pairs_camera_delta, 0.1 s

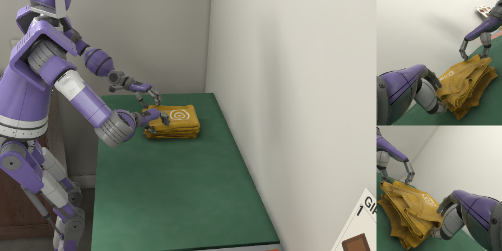R -125 3 1825, 42 54 73, 66 -73 16, 40, tips 15 19 124, 21 74 125, 4 74 125, -13 75 122. L -167 -94 1991, 50 83 23, -78 32 53, 40, tips 15 -20 124, 21 -74 125, 4 -74 125, -12 -75 122. Base. Camera 985, 4 -87 -50

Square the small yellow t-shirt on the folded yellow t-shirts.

R: position x=-1 y=+2 z=-2 grip=-1 thumb thumb_x=+0 thumb_y=+0 thumb_z=+0 index index_x=+0 index_y=+0 index_z=+0 middle middle_x=+0 middle_y=-1 middle_z=+0 ring ring_x=+0 ring_y=+0 ring_z=+0 | L: position x=-1 y=-1 z=+3 rotation rx=+0.0 ry=+0.0 rz=-0.1 grip=+1 thumb thumb_x=+0 thumb_y=+0 thumb_z=+0 index index_x=+0 index_y=+1 index_z=+0 middle middle_x=+0 middle_y=+0 middle_z=+0 ring ring_x=+0 ring_y=-1 ring_z=+0 | base forward=+0 left=+0 turn_left=+0.0
